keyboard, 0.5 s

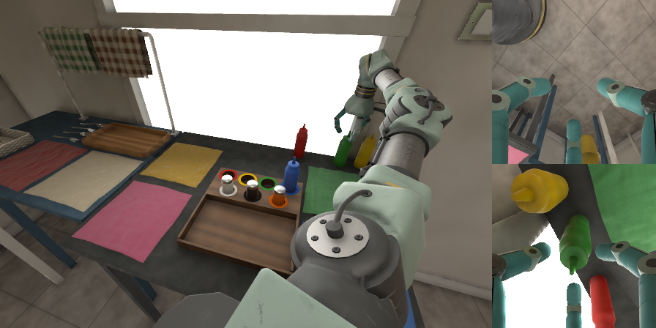R 390 378 672, 3 100 8, -94 5 -32, 55, tips 0 -36 146, 30 18 146, -30 18 146. L -498 329 -106, 0 100 0, -57 0 -82, 58, tips 0 37 146, 32 -19 147, -32 -19 147. Base. Head -55 38. Camera 528, 0 62 79, 100 0 0

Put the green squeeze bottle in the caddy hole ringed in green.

R> f35 w1 k1 e1 z3 thumb 0 -2 1 index 4 2 1 middle -3 1 1 L> x1
